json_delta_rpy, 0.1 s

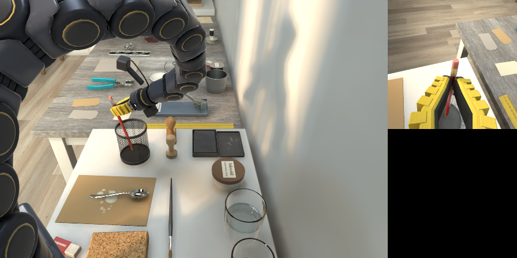R 333 288 148, -34 79 -51, 92 40 1, 0. Camera 43 -258 530, 57 56 -60, 70 -71 0

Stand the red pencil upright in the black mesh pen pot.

{"arm": {"position": {"x": -0.3, "y": 0.8, "z": -2.4}}}
